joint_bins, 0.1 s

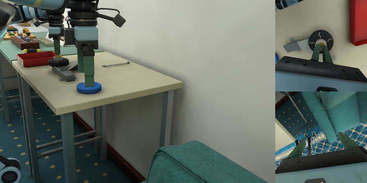R joints 21 117 21 118 118 -86 35, 393 -391 186, 0 0 -100, 0 -100 0, 110. L joints 125 72 -82 135 -79 98 50, 357 302 101, -1 1 -100, 24 97 0, 12. Torso joints 365. Base. Camera 304 -1033 380, 31 88 -35, 95 -32 3

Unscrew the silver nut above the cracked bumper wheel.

128 128 128 128 128 128 128 255 128 128 129 128 128 128 173 0 128 128 128 128
